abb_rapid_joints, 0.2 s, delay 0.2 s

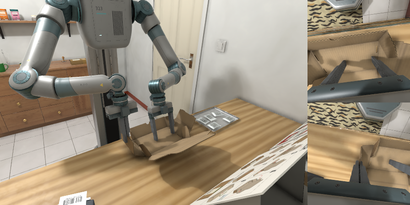R joints 42 31 -70 106 38 -88 66, 543 -133 79, 24 0 -97, -1 100 -1, 2. L joints 31 21 -63 98 21 -86 62, 544 82 18, 32 0 -95, -2 100 0, 100. Torso joints 904. Base. Camera 1107 -373 567, -74 50 -45, 55 83 2
T_ROB_R: MoveAbsJ [42.4,30.6,-69.7,105.8,37.7,-88.3,65.6], vmax, fine, tool0;
T_ROB_R: g_MoveTo 1.7;
T_ROB_L: MoveAbsJ [31.1,21.3,-62.9,98.4,21.2,-85.7,62.1], vmax, fine, tool0;
T_ROB_L: g_MoveTo 100.1;
Set_torso [903.8];
Set_base [0.0,0.0,0.0];

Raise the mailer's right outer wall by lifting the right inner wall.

T_ROB_R: MoveAbsJ [44.8,24.1,-69.3,106.2,38.0,-94.5,69.1], vmax, fine, tool0;
T_ROB_R: g_MoveTo 0.5;
T_ROB_L: MoveAbsJ [30.5,21.3,-63.1,96.9,21.0,-83.8,61.8], vmax, fine, tool0;
T_ROB_L: g_MoveTo 100.3;
Set_torso [902.8];
